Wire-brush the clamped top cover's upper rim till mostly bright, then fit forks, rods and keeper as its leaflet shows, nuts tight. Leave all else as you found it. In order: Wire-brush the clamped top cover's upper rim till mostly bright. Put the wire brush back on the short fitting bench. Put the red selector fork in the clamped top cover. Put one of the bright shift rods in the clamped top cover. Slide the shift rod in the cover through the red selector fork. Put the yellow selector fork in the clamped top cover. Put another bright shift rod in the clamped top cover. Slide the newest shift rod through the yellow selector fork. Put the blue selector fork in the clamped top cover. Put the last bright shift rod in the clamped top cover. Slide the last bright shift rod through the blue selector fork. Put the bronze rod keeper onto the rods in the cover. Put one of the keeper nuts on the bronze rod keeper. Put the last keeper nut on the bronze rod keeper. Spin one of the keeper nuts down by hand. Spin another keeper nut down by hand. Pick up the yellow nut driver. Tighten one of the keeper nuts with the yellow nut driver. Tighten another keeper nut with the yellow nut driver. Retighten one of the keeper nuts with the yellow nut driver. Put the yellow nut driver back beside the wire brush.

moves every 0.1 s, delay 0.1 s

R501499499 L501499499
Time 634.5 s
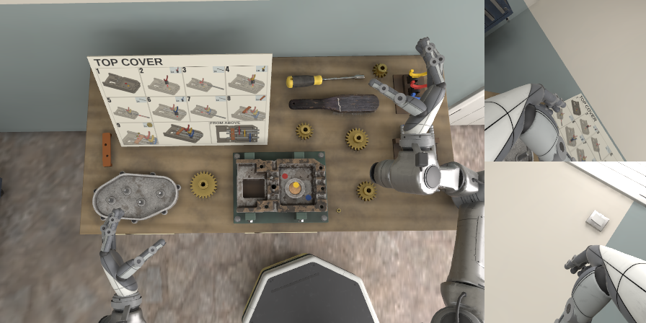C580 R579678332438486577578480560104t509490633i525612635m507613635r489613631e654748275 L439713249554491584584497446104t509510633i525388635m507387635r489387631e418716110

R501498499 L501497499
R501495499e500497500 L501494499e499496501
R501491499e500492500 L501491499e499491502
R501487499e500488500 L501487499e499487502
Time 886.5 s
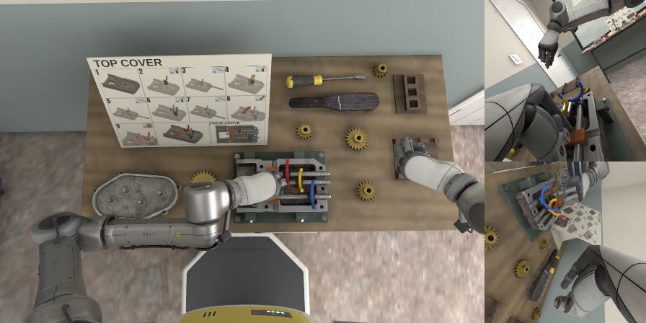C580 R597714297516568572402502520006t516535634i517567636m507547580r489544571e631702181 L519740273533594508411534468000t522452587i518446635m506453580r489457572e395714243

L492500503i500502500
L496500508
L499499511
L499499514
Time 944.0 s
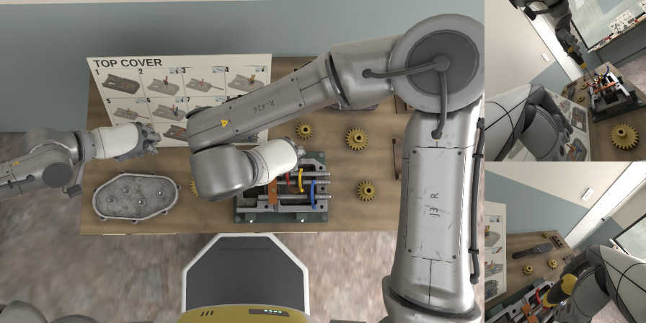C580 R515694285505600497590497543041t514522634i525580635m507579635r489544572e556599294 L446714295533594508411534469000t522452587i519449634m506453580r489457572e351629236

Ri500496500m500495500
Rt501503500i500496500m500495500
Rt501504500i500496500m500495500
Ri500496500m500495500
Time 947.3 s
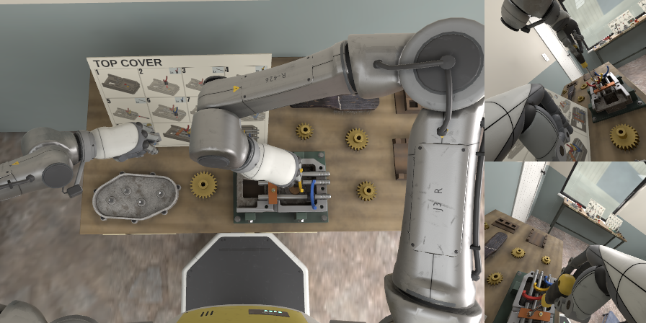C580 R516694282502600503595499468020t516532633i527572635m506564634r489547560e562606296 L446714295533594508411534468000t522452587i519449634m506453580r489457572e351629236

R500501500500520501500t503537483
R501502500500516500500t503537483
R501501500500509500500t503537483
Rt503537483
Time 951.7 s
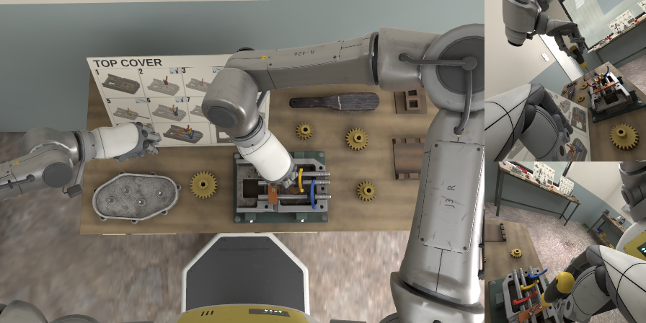C580 R516694283503600501564499423021t515531633i523576636m507563633r489547560e571611297 L446714295533594508411534468000t522452587i519449634m506453580r489457572e351629236

Rt498491500i501509499m500513501r500498505
Rt498489501i502511500m500517502
Rt498489501i502511500m500516501r500499506
Rt499492500m500511500r500499506
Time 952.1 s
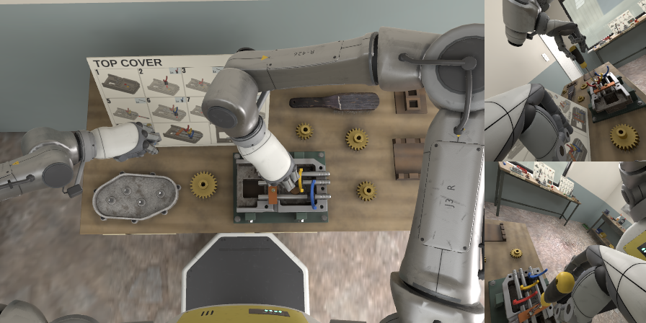C580 R516694283503600501564499423044t514521634i525586635m507578635r489545565e571611297 L446714295533594508411534469000t522452587i519449634m506453580r489457572e351629236

Ri501503500m500506500r500499505
Rt500498500i500499500m500503500
Ri500498500r500499502
Ri500497500
Ri500497500
hold
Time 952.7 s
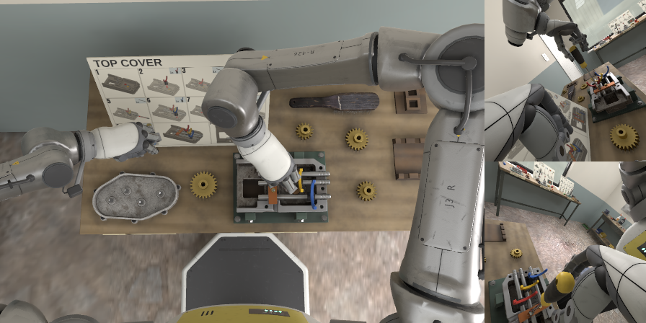C580 R516694283503600501564499423056t513515634i525588635m507587635r489543571e571611297 L446714295533594508411534468000t522452587i519449634m506453580r489457572e351629236

hold
R503499500500496501500
R505498501499489502500
R507498502498485503500
R507499503498484503500
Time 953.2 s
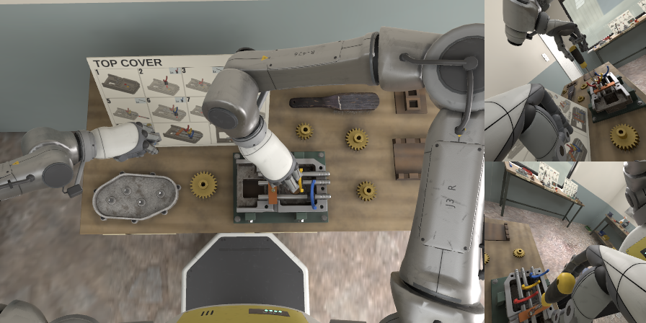C580 R516694283502600500569499428055t513515634i525587636m507587635r489543571e571611297 L446714295533594508411534468000t522452587i519449634m506453580r489457572e351629236

R506499503499488502500
R503499501499494501500
hold
hold
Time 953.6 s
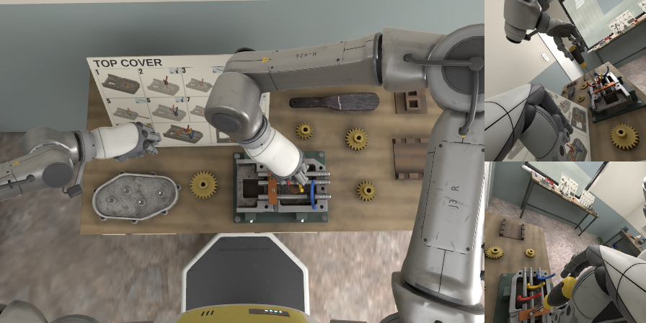C580 R518694285499600498580500440055t513515634i525587636m507587635r489543571e572610297 L446714295533594508411534469000t522452587i519449634m506453580r489457572e351629236

Rt500502500i500498500m500498500
Rt501505500i500495500m500495500
Ri500495500
Rt501504500i500495500m500495500
Rt501504500i500495500m500495500
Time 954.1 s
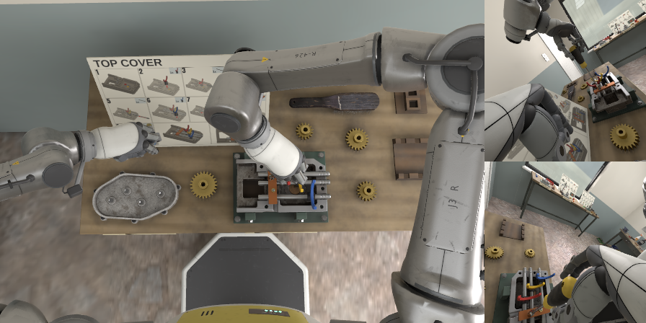C580 R518694285499600498580500440048t513519634i525583636m507582635r489543571e572611297 L446714295533594508411534468000t522452587i519449634m506453580r489457572e351629236

Ri500495500m500495500
Rt501504500i500495500m500495500
Rt501504500i500495500m500495500
Rt501504500i500495500m500495500
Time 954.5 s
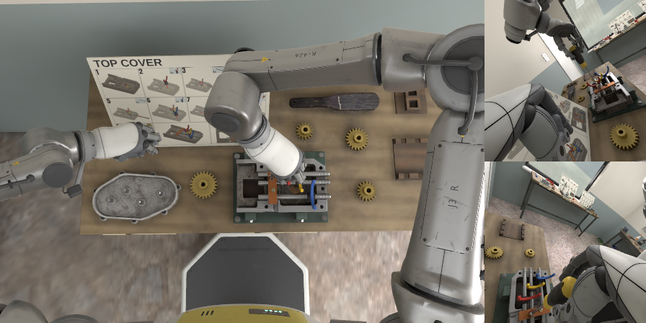C580 R518694285499600498580500440037t514523634i525577636m507576635r489543571e572611297 L446714295533594508411534469000t522452587i519449634m506453580r489457572e351629236

Rt501504500i500495500m500495500
Rt501504500i500495500m500495500
Rt500499500i500494500m500495500
Rt501507499i500496499m500497499
